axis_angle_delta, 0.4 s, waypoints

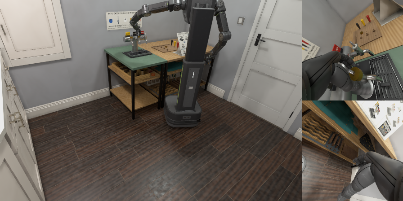R 163 -298 723, -7 -19 -98, 99 13 -10, 81, tips 13 -10 103, 18 89 104, 3 90 105, -10 90 102, -24 88 86. L 436 569 992, -1 0 -100, -82 57 0, 38, tips 13 -14 104, 21 -64 105, 5 -65 106, -9 -34 47, -19 -34 43. Base. Camera -1841 671 1515, 83 -11 -55, -10 -99 5

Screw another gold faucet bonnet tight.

right position: 0.0 0.0 0.0; rotation: 0.99 -0.11 0.05 0.1; thumb: 0.0 0.0 0.0; index: 0.0 0.0 0.0; middle: 0.0 0.0 0.0; ring: 0.0 0.0 0.0; little: 0.0 0.0 0.0
left position: 0.0 0.1 0.0; rotation: 0.00 0.01 1.00 27.2; gripper: 3.9; thumb: -0.1 0.0 0.0; index: -0.1 0.0 0.0; middle: 0.0 0.0 0.0; ring: 0.0 0.0 0.6; little: 0.1 0.1 0.4
base: 0.0 0.0 0.0
